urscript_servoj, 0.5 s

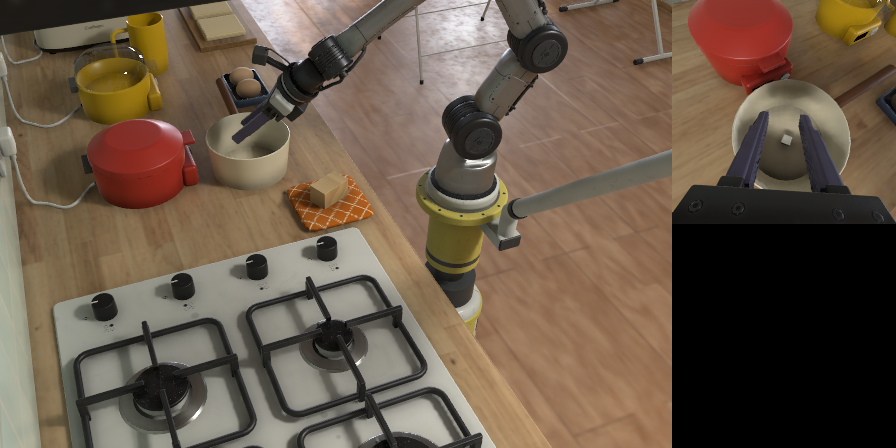R joints 12 -30 55 103 121 -22 73, 380 -158 98, 53 -44 -72, -59 -80 5, 36. Camera 644 949 849, -28 -70 -66, -93 37 1
servoj([0.2057, -0.5265, 0.9573, 1.7998, 2.1144, -0.3861, 1.2821])
rq_move(139)

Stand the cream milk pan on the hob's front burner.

servoj([0.1494, -0.5317, 0.9355, 1.8626, 2.0720, -0.2240, 1.1171])
